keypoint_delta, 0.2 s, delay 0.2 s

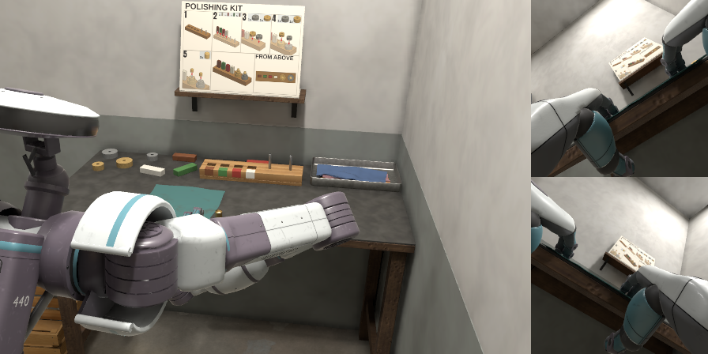R -200 815 1312, 11 46 88, 7 -89 46, 86, tips 21 6 153, 30 112 154, 5 112 154. L -385 817 1345, 9 47 88, -6 88 -46, 87, tips 21 -5 153, 30 -113 155, 6 -113 155. Base. Camera 1582, 1 43 91, 100 -3 0

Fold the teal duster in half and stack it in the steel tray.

R500504501502497502500505499t500500500i500497501m501497500 L500504501501488505500514493t500500500i500505500m500504499 B500500500
